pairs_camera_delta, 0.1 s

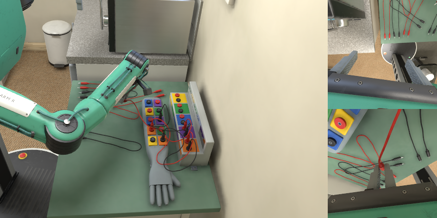R -166 -41 1214, -33 58 74, -52 55 -66, 11. L -318 -436 1212, -10 74 67, -12 66 -74, 110. Camera 931, 10 -74 -67

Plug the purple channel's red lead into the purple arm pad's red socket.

R: position x=+22 y=-24 z=-5 rotation rx=-3.6 ry=+0.8 rz=-8.9 grip=-11 | L: position x=+0 y=+0 z=+0
